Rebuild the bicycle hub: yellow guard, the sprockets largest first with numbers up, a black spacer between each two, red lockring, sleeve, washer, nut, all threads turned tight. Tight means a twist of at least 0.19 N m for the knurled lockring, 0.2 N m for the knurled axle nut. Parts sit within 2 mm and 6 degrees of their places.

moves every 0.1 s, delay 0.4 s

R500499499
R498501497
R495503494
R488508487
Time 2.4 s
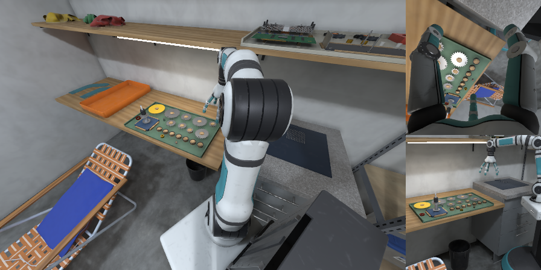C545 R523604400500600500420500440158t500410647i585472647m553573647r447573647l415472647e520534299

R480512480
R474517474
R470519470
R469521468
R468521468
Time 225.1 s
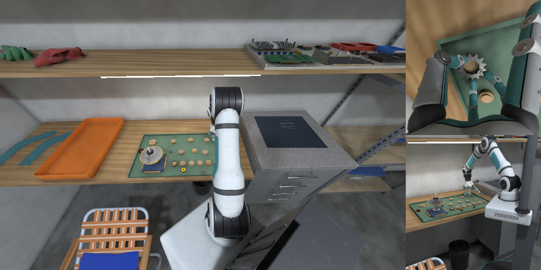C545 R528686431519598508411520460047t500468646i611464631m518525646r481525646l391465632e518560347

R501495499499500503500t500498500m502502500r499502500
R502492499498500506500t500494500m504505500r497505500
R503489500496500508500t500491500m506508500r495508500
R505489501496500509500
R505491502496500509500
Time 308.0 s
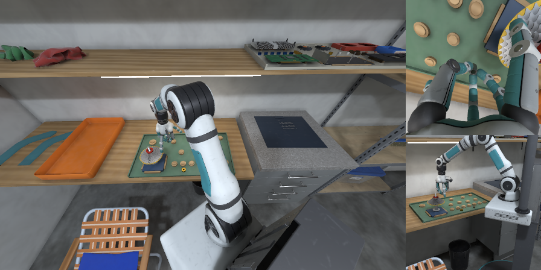C545 R440656397500600500414500551012t500486647i594470643m508511647r492511647l404469642e492546321

R477488475499507500500
R481496481500507500500
R489500487500506501500
R494502492499504501500
hold
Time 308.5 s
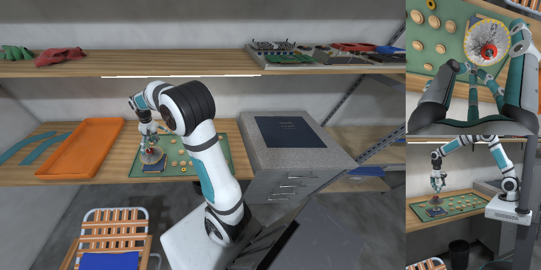C545 R427644383500600500421500561012t500486647i594470643m508511647r492511647l404469642e491543314

R501500499500501500500
hold
hold
R501501500
R501502500
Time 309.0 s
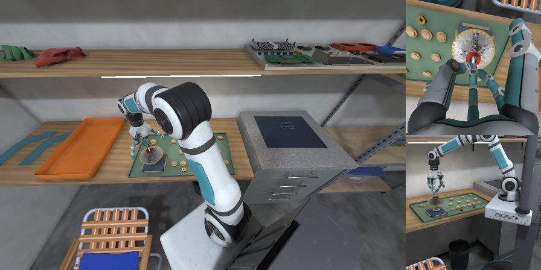C545 R420644376500600500427500568012t500486647i594470643m508511647r492511647l404469642e489543312

R501503500
R501502500
R502502500
R502502500
hold
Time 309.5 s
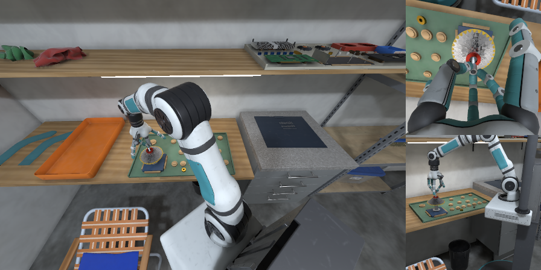C545 R420645376500600500427500569012t500486647i594470643m508511647r492511647l404469642e489543312

R501501500
hold
hold
hold
R502503499
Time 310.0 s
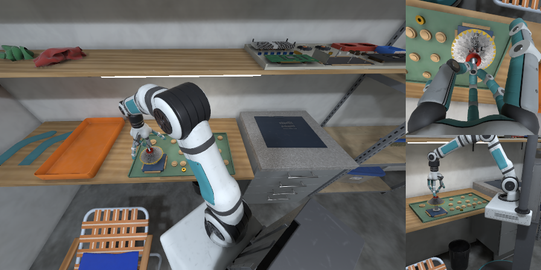C545 R420646376500600500427500569012t500486647i594470643m508511647r492511647l404469642e489543312

R502508499
R501512500
R501513500
R501512500m498495497
R502509500t500505498m498496498r503497498
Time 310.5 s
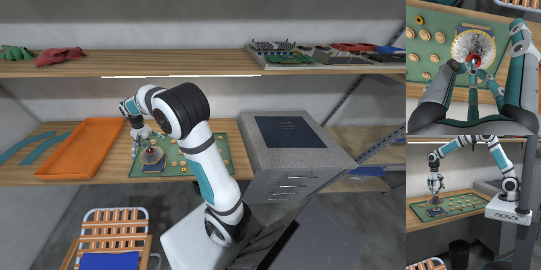C545 R420648376500600500427500569012t500486647i594470643m508511647r492511647l404469642e488543312

R502505500t500502499m499499499r501499499
Rt500499500m500501500r499500500
R501498499r499501500
Rt500499500m500501500
Rt500499500m501501500r500501500
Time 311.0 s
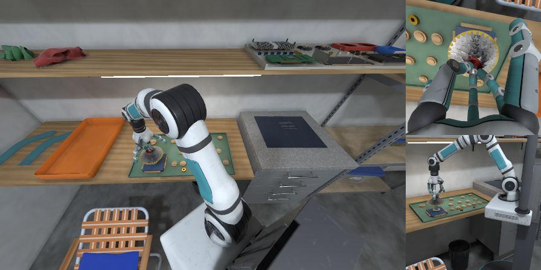C545 R420654376500600500427500569012t500486647i594470643m509511647r492511647l404469642e487545314

Rt500497500m502503500r499503500
Rt500494500i506498496m504505500r496506500l495498496
Ri512496492l489496492
Ri513496491r497504500l488496491
Ri511496492m501502500l489497492
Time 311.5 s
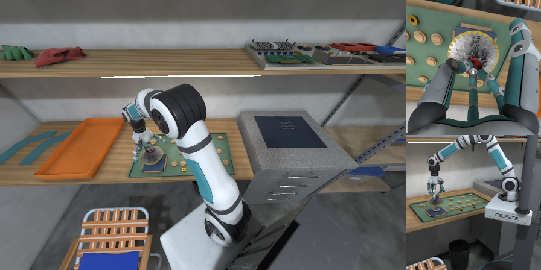C545 R420654376500600500427500569016t500484647i594470643m510513647r491512647l404469642e487545314

Ri508497494l493498494
Ri506498495l495499496
Ri504499497l498499498
R501497500l497499497
R502494500l498499498
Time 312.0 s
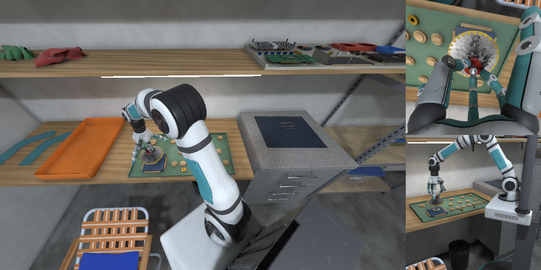C545 R420654376500600500427500569028t500478647i609465633m513518647r487518647l389464631e487545314

R502492500
R502494500
R501497500
hold
hold
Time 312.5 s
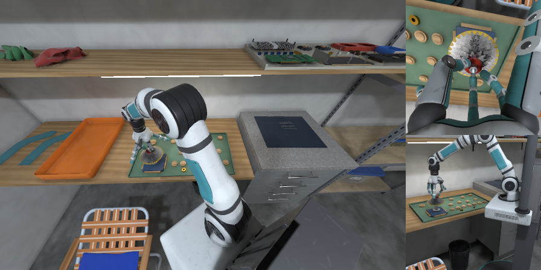C545 R420653376500600500427500569029t500478647i613464629m513518647r487518647l388464630e487545314

Rt500499500r500501500
Rt500490503m506508503r494508503
Rt500468506m519525506r482526506
Rt500446503m530541504r472539504
Rt500448498m531543499r471541499
Rt500464494m524534494r475534494
Rt500480494r485520494
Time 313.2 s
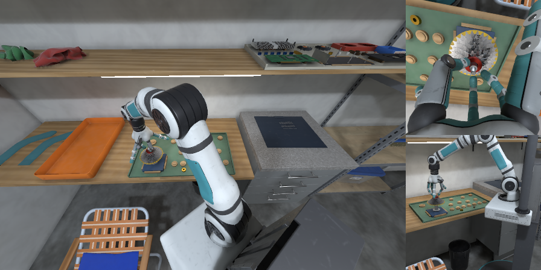C545 R420652376500600500427500569038t500472649i613464629m516522648r484522649l387463629e487544313

Rm506508496
hold
hold
R501498500t500506500m499499499r501499499
R501496500t500510501m497496500r503496500
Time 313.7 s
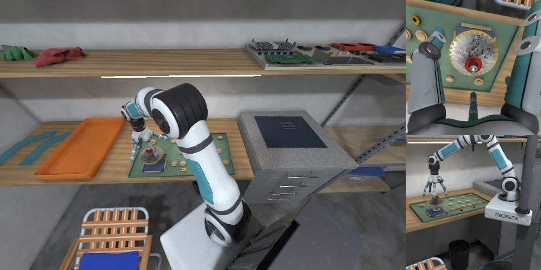C545 R420652376500600500427500569158t500411647i613464629m552571648r449571648l387463629e487544313

R502493499500501500500t500512500m495494500r505494500
R504491499500502500500t500511500m494492500r506492500
R506488499t500508500m494492500r506492500
R509487499500501500500t500506500m494492500r506491500
R513488498500502500500t500504500m494492500r506491500
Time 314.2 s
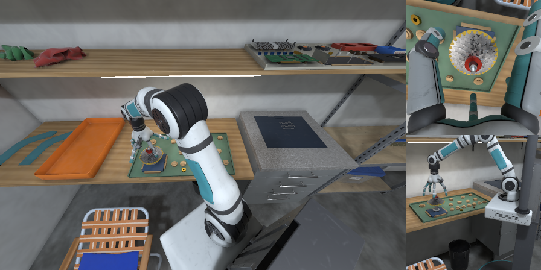C545 R420651376500600500427500569155t500416647i613464629m550569647r449570647l387463629e487544313

R518491497t500504500m494491500r506491500
R521493496500502500500t500506500m494491500r506491500
R524496495t500507500m494491500r506491500
R525499495500501500500t500508500m493491500r507491500
R525501496500501500500t500508500m493491500r507491500
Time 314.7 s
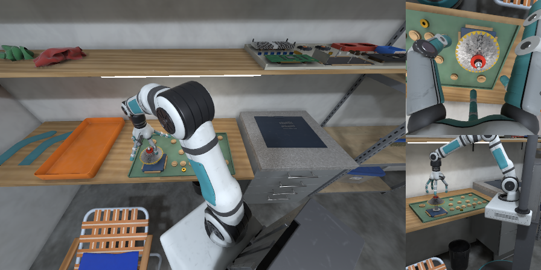C545 R425645376500600500430500571126t500428647i613464629m541557647r459556647l387463629e491542311

R525502496500502500500t500508500m493491500r507491500
R525504496t500508500m493491500r507491500
R524505496500501500500t500507500m493490496r507490496
R524506495500502500500t500509500m493490492r507490492
R524507495t500510500m493491489r507491488
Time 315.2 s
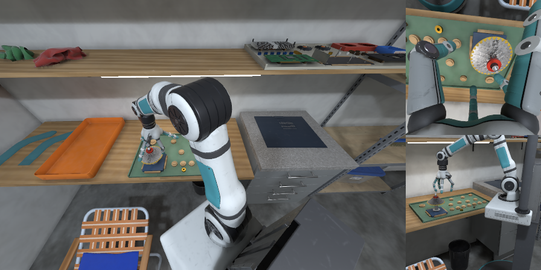C545 R438645373500600500432500573094t500440647i613464629m531543647r469542647l387463629e499537305

R524508495500501500500t500511497m494491489r506492489
R524508496500501500500t500511493m494492493r506492493
R523509496500502500500t500511490m494491497r506491497
R523510496t500511489m495493499r504495499
R522511496500502500500t500510492r503495499
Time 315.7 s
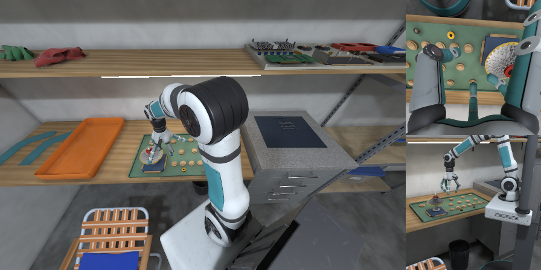C545 R449649371500600500434500575063t500452647i613464629m521529638r479528637l387463629e504536302

R523510496t500510496r502497500
R522510496500501499500t500508499
R523510496500501499500t500506500
R522511496500502500500t500495501m499498499r501499499
R522511495t500502500m500499500r500500499
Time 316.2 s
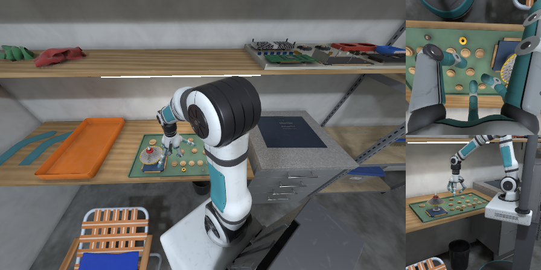C545 R461654369499600500436499577036t500470633i613464629m514519633r486519632l387463629e508535300

R522510496500501500500t500503499r500501500
R523510496500502500500r500500501
R522511496
R522511495500501499500
R522511496500502499500
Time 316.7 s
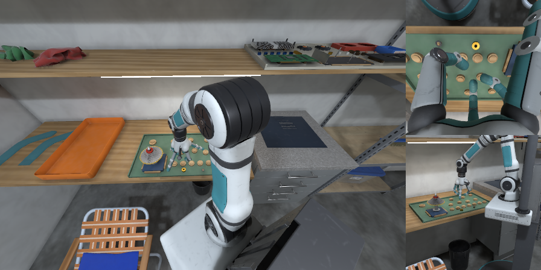C545 R472660367500600500438500578030t500474634i613464629m513517632r487517632l387463629e511534298

R522511496
R522511496500501500500
R522510496500501500500
R520510496500502500500
R519511496
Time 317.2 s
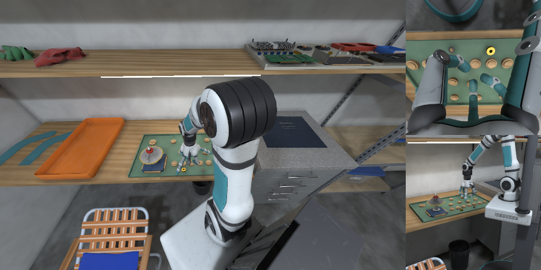C545 R484667365500600500440500580028t500478633i613464629m513517633r487518633l387463629e513534298

R517511497500502500500
R514511497
R511510498501501499500
R509509499501501499500
R507509498500502500500
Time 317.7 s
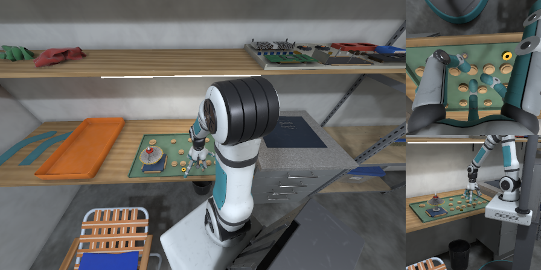C545 R494673363500600500442500582028t500478633i613464629m513517633r487518633l387463629e514534299

R505508499
R503506499500502500500
R501504500
R501502500
hold
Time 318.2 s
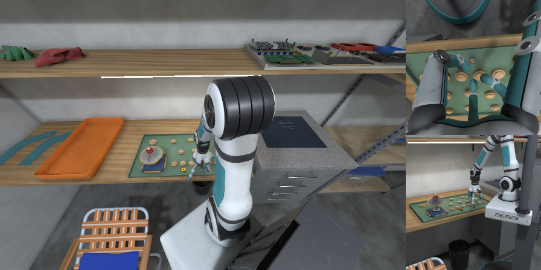C545 R499679362500600500445500583028t500478633i613464629m513517633r487518633l387463629e514535303

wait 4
R500500499
hold
R500500500
hold
hold
R501505499
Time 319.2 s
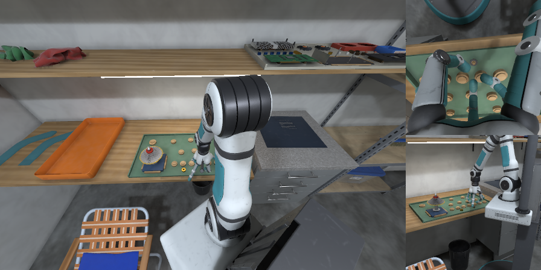C545 R499680362500600500446500584028t500478633i613464629m513517633r487518633l387463629e514535304

R501512499
R500518499
R500521500
R501518500
R501511500
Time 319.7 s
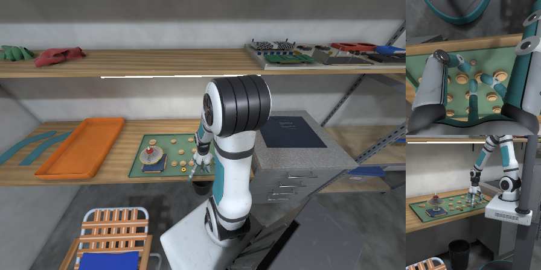C545 R499681362500600500446500584028t500478633i613464629m513517633r487518633l387463629e514535305

R501505499
hold
hold
R500499500t500501500m499499500r501498500
Rt500505500m497496500r503495499
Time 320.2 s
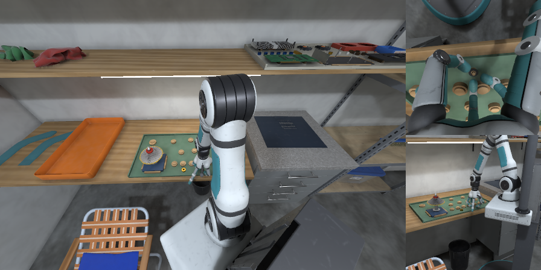C545 R499690362500600500446500584028t500478633i613464629m513517633r487518633l387463629e512538314

hold
Rt500505500m497496500r503496500
Rt500505500m496496500r503496500
Rt500505500m497496500r503496500
Rt500505500m497496500r503496500
Rt500500499r500500499
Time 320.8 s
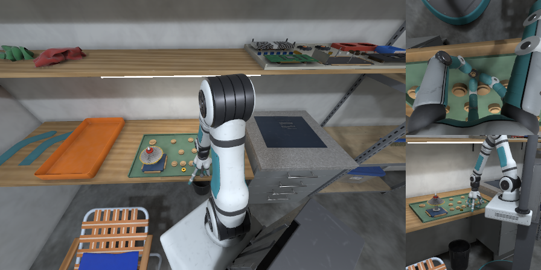C545 R499690362500600500446500584019t500482633i613464629m511514633r490514632l387463629e511539315

Rt500503497m498498497r502498497l501500501
Rt500504496i496501503m497497496r503497496l504501504
R501500499i494502506m498497497l507502506
R501498499t500503498i494502505m498498498r502498498l507502506
R501495499i494502505
